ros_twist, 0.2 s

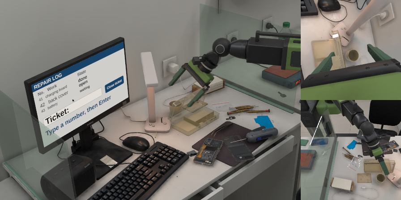R 470 -658 122, 43 -45 -78, 5 -86 51, 107. Camera 1571 524 1010, -54 -68 -49, -76 65 -5

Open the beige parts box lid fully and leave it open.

twist: {linear: {x: -0.086, y: 0.020, z: -0.058}, angular: {x: 0.22, y: 0.33, z: -0.22}}
gripper: {position: 0.080}
